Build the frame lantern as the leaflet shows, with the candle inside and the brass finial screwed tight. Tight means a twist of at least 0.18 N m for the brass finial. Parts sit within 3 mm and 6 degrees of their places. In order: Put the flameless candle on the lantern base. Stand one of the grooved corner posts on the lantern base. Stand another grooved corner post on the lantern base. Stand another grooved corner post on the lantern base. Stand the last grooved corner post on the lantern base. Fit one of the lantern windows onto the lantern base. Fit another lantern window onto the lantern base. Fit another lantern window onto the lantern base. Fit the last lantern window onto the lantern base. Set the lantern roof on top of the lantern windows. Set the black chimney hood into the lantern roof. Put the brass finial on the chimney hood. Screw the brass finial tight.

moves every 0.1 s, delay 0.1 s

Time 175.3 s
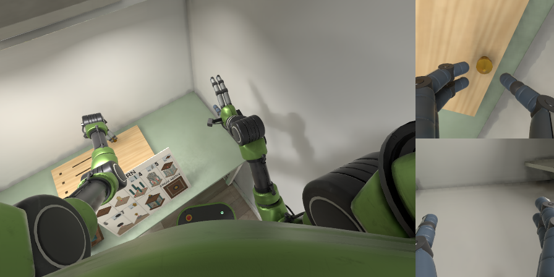C563 R505628363460508591497400507126t500425646i512574647m488574647e557648245 L357718363500600500423500564040t500529645i512471646m488472646e415635282 E492564

L501523499m500499500
L501515499t500502501
hold
hold
hold
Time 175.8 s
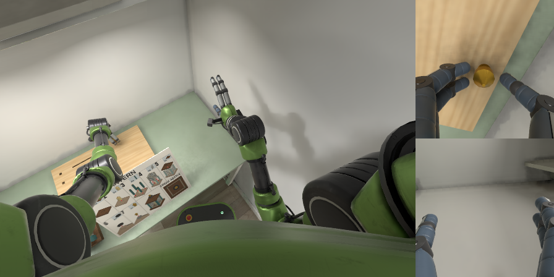C563 R505628363460508591497400507126t500425646i512574647m488574647e557648245 L357726363500600500423500564040t500529645i512473646m488472646e413632286 E492564

hold
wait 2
Lt500495500i500504500m500504500
hold
Lt500495500i500505500m500504500
Lt500495500i500504500m500504500
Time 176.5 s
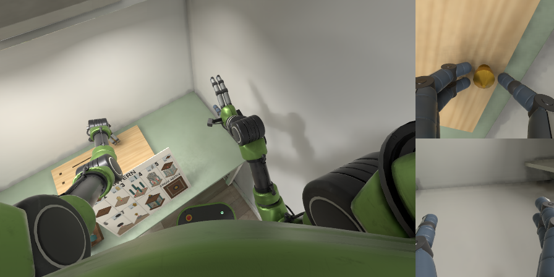C563 R505628363460508591497400507126t500425646i512574647m488574647e557648245 L357727363500600500423500564033t500525646i512475646m488474646e413632286 E492564

Lt500495500i500504500m500504500
Lt500495500i500504500m500504500
Lt500495500i500504500m500504500
Lt500500499i500499500m500504501
Lt500501500m500504501
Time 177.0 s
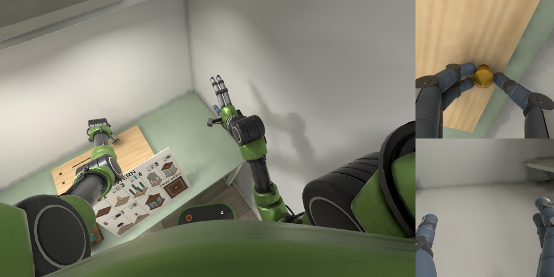C563 R505628363460508591497400507126t500425646i512574647m488574647e557648245 L357726363500600500423500564022t500519646i512480647m488480646e413632286 E492564

Lt500498500i500501500m500499500
Lt500488497i500508498m500506498
Lt500482493i500513496m500510496
Lt500486494i500511496
Lt500486493i500514495m500512495
